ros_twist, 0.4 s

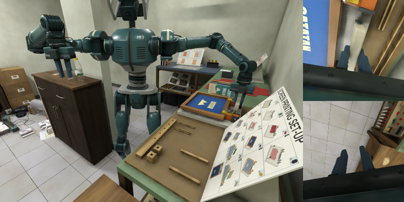R 367 -254 293, 1 0 -100, -1 100 0, 29. L 201 628 98, 0 0 -100, 49 87 0, 19. Base. Camera 967 202 450, -90 -9 -42, -9 100 -1

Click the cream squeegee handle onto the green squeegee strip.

right_twist: {linear: {x: 0.000, y: 0.000, z: 0.000}, angular: {x: 0.00, y: 0.00, z: 0.00}}
right_gripper: {position: 0.029}
left_twist: {linear: {x: -0.001, y: 0.000, z: -0.007}, angular: {x: 0.00, y: 0.01, z: 0.00}}
left_gripper: {position: 0.000}
cmd_vel: {linear: {x: 0.000, y: 0.000}, angular: {z: 0.000}}
